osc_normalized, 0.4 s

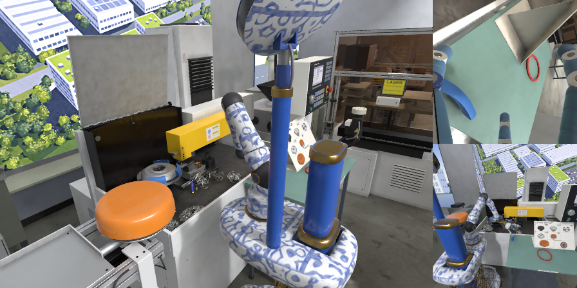R 307 -434 254, -4 -84 -53, -87 -23 43, 142, tips 0 -82 147, 71 41 147, -71 41 147. Base. Camera -373 820 947, 59 -71 -38, -78 -63 -4

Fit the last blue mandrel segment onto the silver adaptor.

[0.010, 0.015, -0.220, 0.000, 0.000, -0.014, -1.00, 0.000, 0.000, 0.000, 0.000, 0.000, 0.000, 0.000, 0.000, 0.000, 0.000, 0.000, 0.000]
